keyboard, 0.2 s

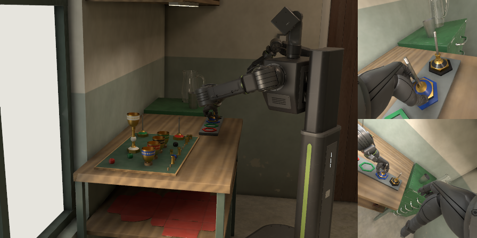R 451 365 2628, 0 100 0, -90 0 43, 81, tips 13 -10 103, 18 89 104, 3 90 105, -11 90 102, -24 88 86. L 198 593 2527, 23 93 27, 76 0 -65, 24, tips 13 -13 105, 13 -63 106, 6 -37 62, -8 -34 56, -18 -33 50. Base. Camera 1394, 0 23 97, 100 -1 0

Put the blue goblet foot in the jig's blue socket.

L> a1 r5 x3 thumb 0 -1 0 index 0 1 0
